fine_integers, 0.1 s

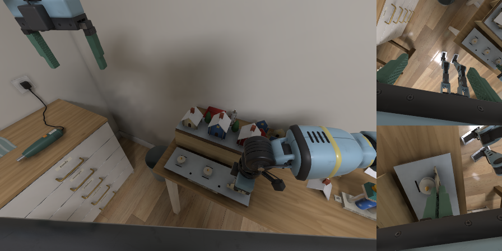R 355 -169 874, 0 0 -100, -92 39 0, 2. L 471 287 1261, 0 0 -100, 0 -100 0, 110. Base. Camera 128 4 1415, 69 3 -72, 5 -100 0
35466,-16851,87398,17410,-26143,27,224,47090,28684,126069,31401,11,75,11000,0,0,0

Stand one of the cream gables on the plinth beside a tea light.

35466,-16852,87098,17420,-26150,25,0,47087,28646,126065,31403,10,76,11000,15,3,5
